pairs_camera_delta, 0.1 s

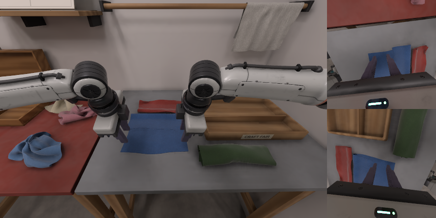R 76 89 480, -3 58 81, 0 81 -58, 36. L -142 92 477, 3 58 81, 0 -81 58, 37. Base. Camera 412, 0 -80 -60

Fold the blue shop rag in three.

R: position x=-1 y=+9 z=-4 rotation rx=-6.2 ry=+0.7 rz=-0.8 grip=+1 | L: position x=+0 y=+9 z=-4 rotation rx=-6.2 ry=-0.7 rz=+0.7 grip=+2 | base forward=+0 left=+0 turn_left=+0.0
